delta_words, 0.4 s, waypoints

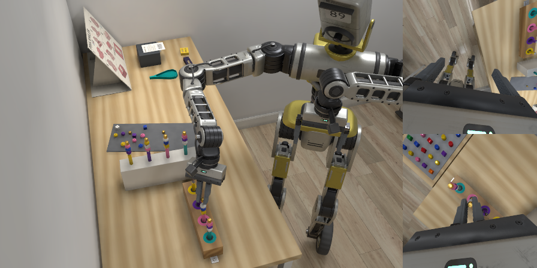R -16 941 696, -13 93 -35, -94 0 35, 12. L 317 773 764, 0 100 0, -96 0 28, 110. Base. Camera 1113, -1 69 72, 100 2 0

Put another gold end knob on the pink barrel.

R right 1 down 13 close 4 L right 0 B500500500
